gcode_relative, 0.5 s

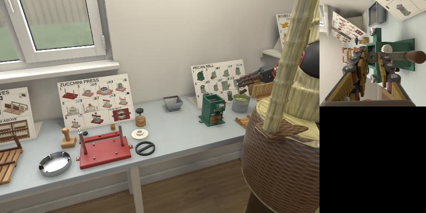R 520 -70 224, 28 88 -38, 6 -41 -91, 20. Base. Camera -458 631 690, 86 -18 -48, -22 -98 -4

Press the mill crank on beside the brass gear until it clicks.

G91 G1 X-9.3 Y32.4 Z-69.7 A18.7 B3.8 C2.1 S11.7
